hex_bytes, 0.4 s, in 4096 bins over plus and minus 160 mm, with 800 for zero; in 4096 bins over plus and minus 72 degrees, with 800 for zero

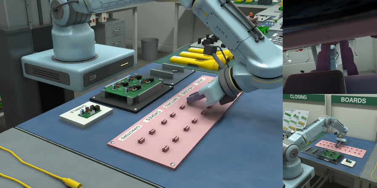R 139 301 712, -70 55 45, -54 0 -84, 14. Base. Camera 319, 0 38 92, 100 0 0

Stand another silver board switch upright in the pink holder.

7FA7F580680B80180896C800800800
